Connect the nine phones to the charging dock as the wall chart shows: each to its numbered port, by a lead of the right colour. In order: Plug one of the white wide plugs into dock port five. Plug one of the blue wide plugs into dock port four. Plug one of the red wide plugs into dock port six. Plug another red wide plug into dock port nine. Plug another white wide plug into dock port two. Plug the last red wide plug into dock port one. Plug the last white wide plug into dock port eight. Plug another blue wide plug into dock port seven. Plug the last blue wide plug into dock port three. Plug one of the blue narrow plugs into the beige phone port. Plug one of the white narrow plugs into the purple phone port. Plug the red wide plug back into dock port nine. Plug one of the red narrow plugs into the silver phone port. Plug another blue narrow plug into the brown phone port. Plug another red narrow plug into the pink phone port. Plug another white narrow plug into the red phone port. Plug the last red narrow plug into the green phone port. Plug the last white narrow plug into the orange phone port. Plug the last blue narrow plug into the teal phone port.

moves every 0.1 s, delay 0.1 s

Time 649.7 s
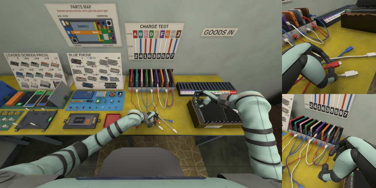C552 R575608323443582501503500600014t514521591i514558592m505537562e613611237 L531653314551582474455500411003t515472590i516452592m506462552e435622265 E500549

L480493499494491503500
L475492498491488503500
L475493498490486503500t501490496i501511493
L475493498490485503500t501489495i502513492
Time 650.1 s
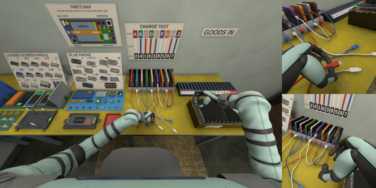C552 R575608323443582501503500600014t514521591i514558592m505537562e613611237 L524651314552581473466491407003t515472590i516452592m506462552e432623261 E500549

L475492499489485502500t501487494i501514491
L475492499489486502500t502485492i500515489
L475492498489486501500t503484491i503517488
L476492498489485500500t503483490i504518487
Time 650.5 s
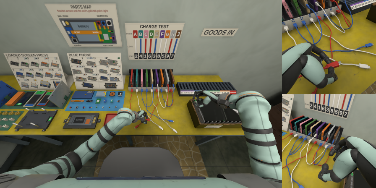C552 R575608323442582501503500600014t514521591i514558592m505537562e613611237 L513649314555578472488475404002t514472590i516452593m506462552e430625255 E500549

L476493498489485500500
L475492499490486500500
L475491501490486499500
L477490505489486498500
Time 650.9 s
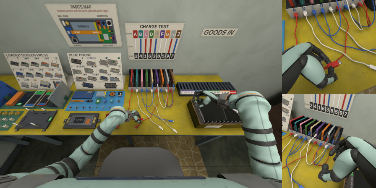C552 R575608323442582501503500600014t514521591i514558592m505537562e613611237 L501645314563573473511458410002t514472590i515452592m506462552e429625250 E500549

L479490508489486497500
L483489512490485497500t503485492i504516489
L487489516490485496500t502489495i503512492
L492489519490486496500t501493497i502509495
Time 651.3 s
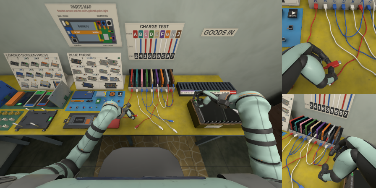C552 R575608323443582501503500600014t514521591i514558592m505537562e613611237 L493641318572566477528443423002t514472590i515452592m506462552e430625252 E500549

L496489521491486495500
L499490522491485494500t501492496i502510494e504495519
L502491521491485494500t502489495i502512493e497492522
L503492521492485494500t502488494i503513491e499493520
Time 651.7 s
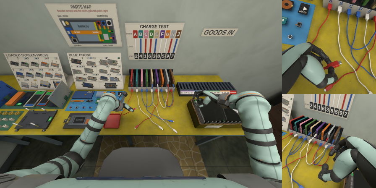C552 R575608323443582501503500600014t514521591i514558592m505537562e612611237 L492637328581556485538429440003t514472590i515452593m506462552e431623261 E500549

L504492521493485493500t502486493i503515490e505495516
L504492521493485492500t502484492i503516489e501494516
L505493520493486492500t502483490i504517487e500493516
L506495520494486492500e506496512
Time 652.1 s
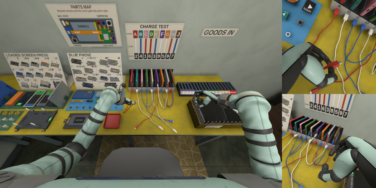C552 R575608323443582501503500600014t514521591i514558592m505537562e613611237 L495634337588547496541420456002t514472590i516452593m506462552e432621267 E500549

L506495521494485491500e505496511
L507496521495485491500e502495511
L507498520495485491500e505496509
L509501520496485490500e504496507
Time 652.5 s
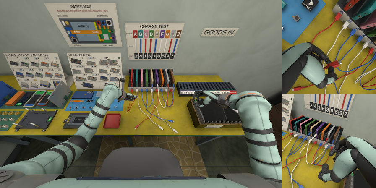C552 R575608323443582501503500600014t514521591i514558592m505537562e613610237 L498632347593536512538411473002t514472590i515452593m506462552e433618272 E500549

L509503520497485490500e505497506
L509505518497485490500e511500502
L511506518497485489500
L511507518498485489500
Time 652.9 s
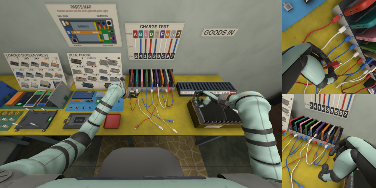C552 R575608323443582501503500600014t514521591i514558592m505537562e613611237 L502633357592523531528405486002t514472590i515452593m506462552e437618275 E500549

L510508518499485490500
L508507519500485490500
L507507519500485489500
L505507520500486490500
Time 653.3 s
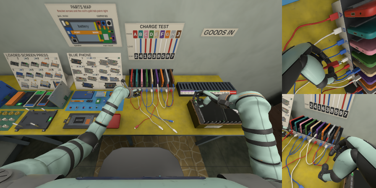C552 R575608323443582501503500600014t514521591i514558592m505537562e612611237 L507637366586509551515401493002t514472590i515452593m506462552e445618274 E500549

L503506521501489493500
L501505518501494496500
L499503514
L498501507500499500500t502485492i503516489
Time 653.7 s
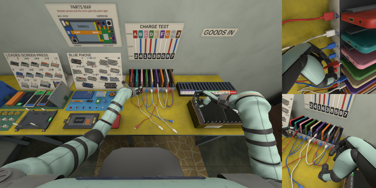C552 R575608323443582501503500600014t514521591i514558592m505537562e612611237 L508640376578500563504400494002t514472590i515452593m506462552e450616277 E500549

Lt502489495i503513492
Lt501493497i502509495
Li502509494
hold
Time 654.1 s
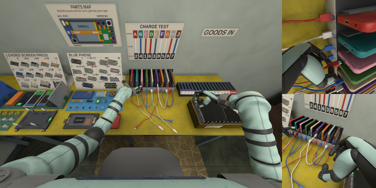C552 R575608323443582501503500600014t514521591i514558592m505537562e613611237 L508640378577500564504400495002t514472590i515452593m506462552e451615279 E500549

L499499501500503497500
L499499503500505493500
L499498504499506492500
L499497503499505492500
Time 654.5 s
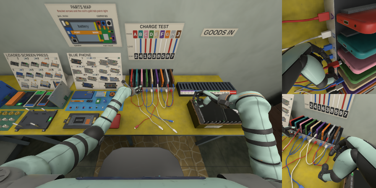C552 R575608323443582501503500600014t514521591i514558592m505537562e612611237 L508640379580495560497400495003t514472590i517452593m506462552e449613282 E500549

L499498501500503495500
hold
L499498501
L499498502
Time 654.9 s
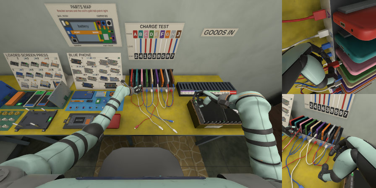C552 R575608323443582501503500600014t514521591i514558592m505537562e613611237 L509640379582490557491400496003t514472590i517452593m506462552e449613283 E500549

L500499502
L501499501
L501499500
L500500500t502490495i501511493
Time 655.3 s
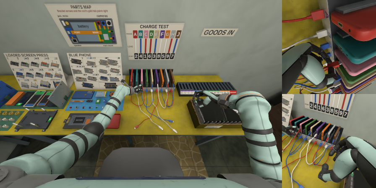C552 R575608323443582501503500600014t514521591i514558592m505537562e613611237 L509640381582490557491400496003t514472590i517452593m506462552e450612284 E500549

L499501500499501500500t502491496i500510494
L499501500497503500500t502492497i501509495
L498499500493505500500t503490496i502510494
L497496500489506500500t503488495i503512493
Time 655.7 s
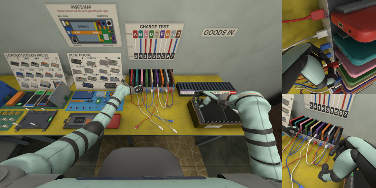C552 R575608323443582501503500600014t514521591i514558592m505537562e613611237 L509641381583492555491400499003t513472590i515452592m506462552e450610287 E500549

L497495500488501500500t504486493i503513491
L498495501490497500500t504484492i504515490
L498496501496499500500t504483491i504516489
L498498501501502500500t504482490i504517488
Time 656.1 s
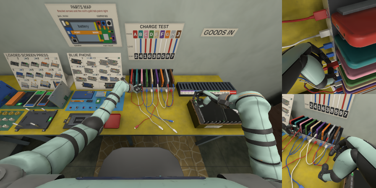C552 R575608323443582501503500600014t514521591i514558592m505537562e612611237 L508640381584500555491401513002t513472590i515452592m506462552e449607289 E500549

L498499501502502500500
hold
hold
Lt505480488i505520485
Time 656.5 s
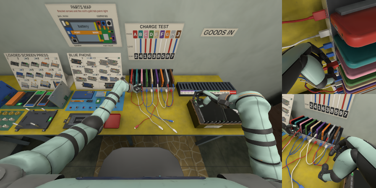C552 R575608323443582501503500600014t514521591i514558592m505537562e612611237 L508640381585499553492401512002t513472590i515452592m506462552e449607290 E500549

Lt506476483i506523480
L498498500498499500500
L497498500496498499500t506474482i507525479
L496498500495499499500
L496499501495499499500
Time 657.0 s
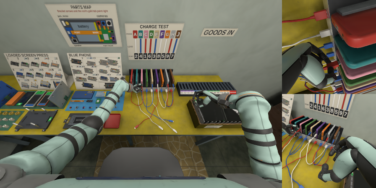C552 R575608323443582501503500600014t514521591i514558592m505537562e612611237 L508640381584501554491402516002t513471590i515452593m506462552e448607290 E500549

L497499502497498499500
L497499503
L498499504500498500500
L498499505
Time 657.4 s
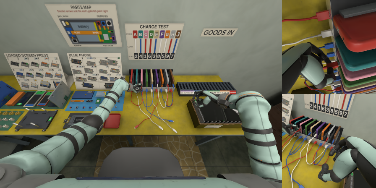C552 R575608323443582501503500600014t514521591i514558592m505537562e612611238 L507640382583502555490402519001t512471590i515452593m506462552e449606291 E500549

hold
hold
hold
hold
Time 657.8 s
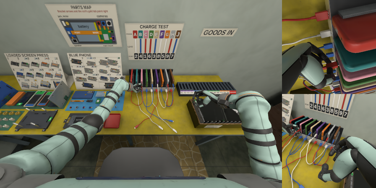C552 R575608323442582501503500600014t514521591i514558592m505537562e612611238 L507640383583502556490402519001t511470590i515452593m506462552e449606292 E500549

hold
R499499500
hold
hold
L499499501t506483490i504517488
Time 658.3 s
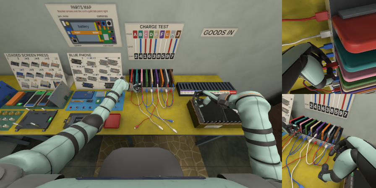C552 R575608323443582501503500600014t514521591i514558592m505537562e612611238 L507640383583502556490402519001t511470590i515452593m506462552e449606292 E500549

L499498499t501497499i501504499
Lt500501500i500499500
Lt500502500
Lt500502500i500498499
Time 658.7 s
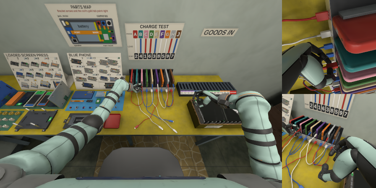C552 R575608323443582501503500600014t514521591i514558592m505537562e613611237 L508640382583502556489402519003t511472590i515450594m506462552e449606290 E500549

L500498498501500501500t500503500i500498499
L501499495504500503500t501507500i499492499m500501503
L501499491508500505500t502506500i499494498m500502506
L501498489509500506500t503502500i500496499m500501507
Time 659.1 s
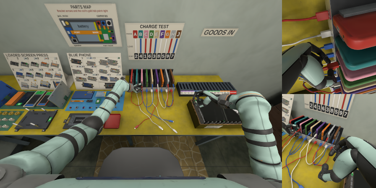C552 R575608323443582501503500600014t514521591i514558592m505537562e612611237 L508640381582503557493401515010t511476590i515446593m506463554e449607289 E500549

L501498489508500506500i500500499m500501506
L500498493506500504500m500500504
Li500501500m500500503
Lt501499500
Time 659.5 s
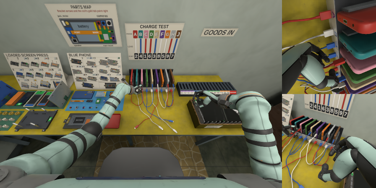C552 R575608323443582501503500600014t514521591i514558592m505537562e613611237 L509640378582503557500400504011t514477590i514444592m506464561e448612284 E500549

hold
hold
Lt500498500i500503500
L498499499t500496500i500505500
hold
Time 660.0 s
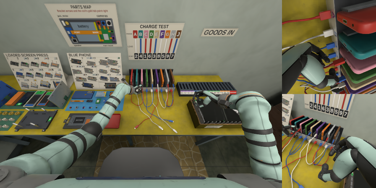C552 R575608323443582501503500600014t514521591i514558592m505537562e612611237 L508640377582503557500400505009t514476590i515446592m506464562e448612284 E500549

Lt500497500i500505500
Lt500498500i500504500
Lt500498500
L499498500499500500500t500498500i500502500
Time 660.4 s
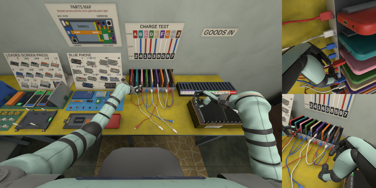C552 R575608323443582501503500600014t514521591i514558592m505537562e612611237 L508640378582503557500400505002t515472590i515451592m506464562e447612284 E500549

L499497502498500500500t500497500
L499497503t500500499i500503499
L499497503499500500500t501494497i501507496m500500498
L498498504t502490495i502511493m500500497
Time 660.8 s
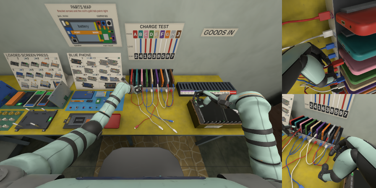C552 R575608323443582501503500600014t514521591i514558592m505537562e612611237 L508640379582504557500400507000t514470589i515453591m506464562e448611286 E500549

L498498506i503511493
Li501509495m500500497
Lt501493497i500509496m500500497
hold
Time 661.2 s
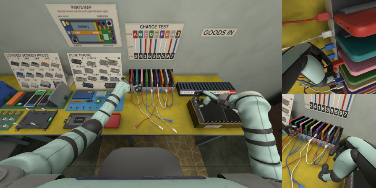C552 R575608323443582501503500600014t514521591i514558592m505537562e612611238 L508640379582505557500400508000t515468589i518455590m506464558e448610287 E500549

Li499508497m500500497
L498497506t500494497i497506497
L498498505i497506498m500500498
L500498501500500500500t501497499i499503499m500500501
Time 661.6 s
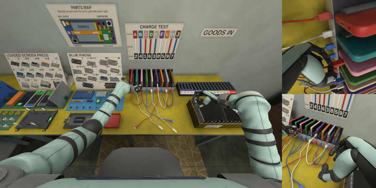C552 R575608323443582501503500600014t514521591i514558592m505537562e612611238 L508640380582504557500400508000t514469589i516455590m506464555e448610287 E500549

L501498496t501504501i499495501m500500505
L501499496t501508502i499489501
L498498496t500509502i498489501m500500505
L489497490t500506500m500499504
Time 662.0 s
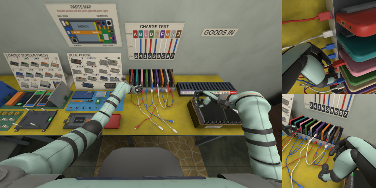C552 R575608323443582501503500600014t514521591i514558592m505537562e612611237 L508640378582505557500400508005t515473591i515449591m506464559e448611285 E500549

L480496483500501500500
L481492481500506503500t500500499
L486488482501511507500
L494487485501514509500
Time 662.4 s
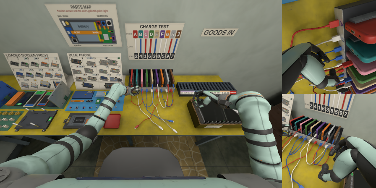C552 R575608323443582501503500600014t514521591i514558592m505537562e613611237 L502638372585508552504400508011t515477590i514444592m506463562e442614281 E500549

L500486487502516510500
L504486487503516510500
L505488487503516510500
L506490486503517509500
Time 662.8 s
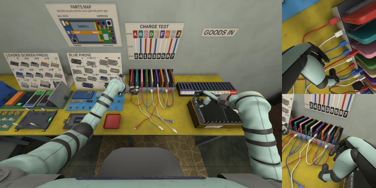C552 R575608323443582501503500600014t514521591i514558592m505537562e612611237 L503633364593522530523403500011t515477590i514444592m506463563e437611284 E500549

L507491485504517509500
L507493485505516509500
L507494485505516509500
L507495484506516508500
